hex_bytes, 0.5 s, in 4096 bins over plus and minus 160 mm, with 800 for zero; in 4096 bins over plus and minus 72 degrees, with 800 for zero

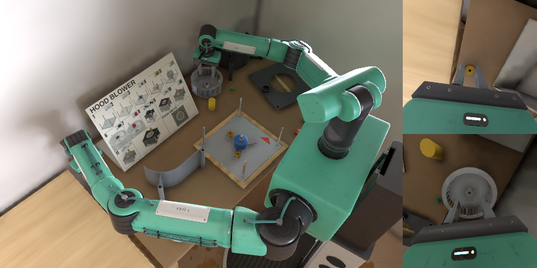R 24 1191 1187, 0 100 0, -95 0 30, 48. L -416 1238 698, 0 100 0, 65 0 76, 24. Base. Camera 1277, 0 81 58, 100 0 0

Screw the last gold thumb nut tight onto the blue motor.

8008008008008008008F4606AD03D47FD7FE770FFF800800800
